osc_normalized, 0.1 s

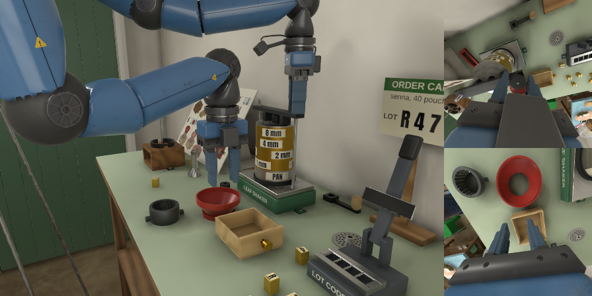R 438 -85 122, 0 -1 -100, 100 -10 0, 38. L 640 -72 253, 0 0 -100, -51 -86 0, 39. Base. Camera 147 -641 361, 45 85 -27, 88 -47 -2

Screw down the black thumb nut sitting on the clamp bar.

[0.000, 0.000, 0.000, 0.000, 0.000, 0.000, 0.18, -0.002, -0.001, -0.001, 0.000, 0.000, 0.332, 0.18, 0.000, 0.000, 0.000]
